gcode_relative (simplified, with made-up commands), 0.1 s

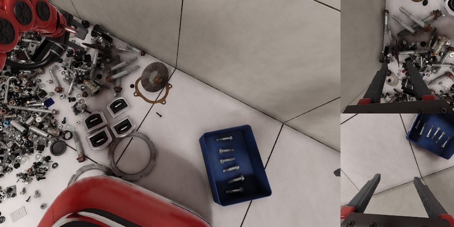R 448 -396 262, 8 -5 -100, 59 81 0, 80. L 602 401 158, 38 5 -92, -92 -11 -39, 45. Camera 319 -5 728, 28 9 -96, 38 -92 2

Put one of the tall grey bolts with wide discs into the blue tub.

T2 G91 G1 X3.0 Y0.8 Z-8.1 A0.0 B0.1 C-0.5 S45.0
